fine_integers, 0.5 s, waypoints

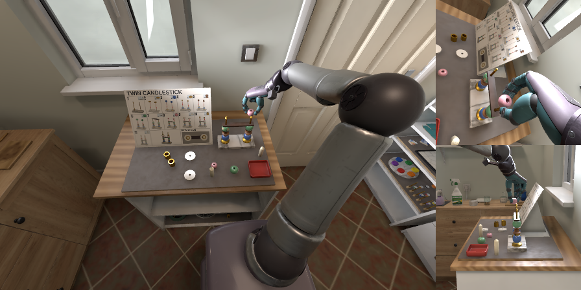R 596 -44 253, 0 0 -100, 58 81 0, 23, tips 15 26 124, 24 65 126, 6 64 125, -10 41 57, -22 41 52. Base. Head -4 52. Camera 18 147 754, 62 -4 -78, -7 -100 0
59584,-4427,25254,9634,29892,76,2331,1472,2633,12399,2403,6508,12562,647,6421,12507,-993,4140,5712,-2155,4083,5196,0,0,0,-712,9006

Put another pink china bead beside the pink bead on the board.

53011,4689,15531,6659,30692,42,833,1772,5434,11399,2183,5007,12075,590,5151,11991,-1012,4255,5600,-2147,4160,5122,-17,10,0,-712,9004
